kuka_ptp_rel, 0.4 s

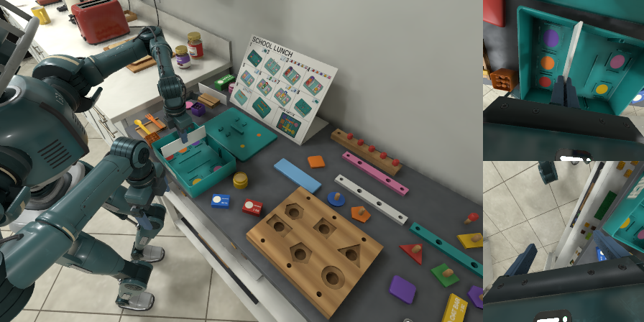R joints 109 42 -102 119 -77 84 -96, 379 -137 129, 0 1 -100, 16 99 0, 110. L joints 99 47 -98 118 95 -86 -68, 390 167 92, -1 0 -100, 66 -75 -1, 3. Torso joints 374. Base. Camera 641 -516 730, -5 67 -74, 100 3 -3

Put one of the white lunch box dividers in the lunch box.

L: PTP_REL {A1 -0.63, A2 -0.01, A3 -0.31, A4 0.02, A5 -0.74, A6 0.48, A7 0.06}
L: GRIP(0.2)
